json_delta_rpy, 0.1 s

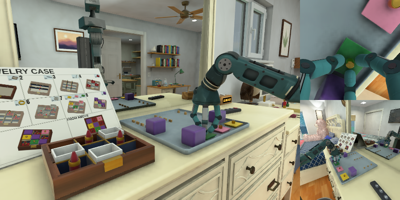R 343 76 35, 0 0 -100, -100 -5 0, 20, tips 0 -19 152, 16 9 152, -16 9 153. Base. Camera -12 586 238, 79 -59 -15, -60 -80 -2

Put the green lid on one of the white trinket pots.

{"arm": {"position": {"x": 0.0, "y": 0.0, "z": -0.6}, "grip": 0.08, "thumb": {"thumb_x": 0.0, "thumb_y": 0.9, "thumb_z": 0.0}, "middle": {"middle_x": 1.1, "middle_y": -0.6, "middle_z": 0.1}}}
